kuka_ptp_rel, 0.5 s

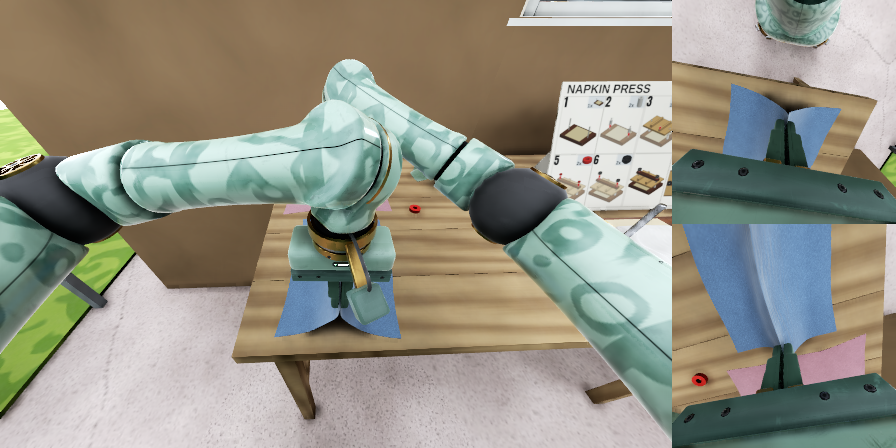R joints 107 2 -65 53 125 -137 -77, 658 -39 70, 0 2 -100, 6 100 2, 2. L joints 113 9 -79 111 141 -124 -38, 418 -18 69, 0 0 -100, 6 100 0, 2. Torso joints 144. Base. Head -3 41. Camera 247 -4 361, 75 -4 -66, -5 -100 0

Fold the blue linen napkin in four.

R: PTP_REL {A1 5.84, A2 -2.15, A3 0.98, A4 -2.88, A5 7.72, A6 -2.63, A7 2.41}
R: GRIP(4.7)
L: PTP_REL {A1 7.99, A2 2.20, A3 2.52, A4 0.33, A5 10.61, A6 -1.87, A7 2.34}
L: GRIP(5.2)
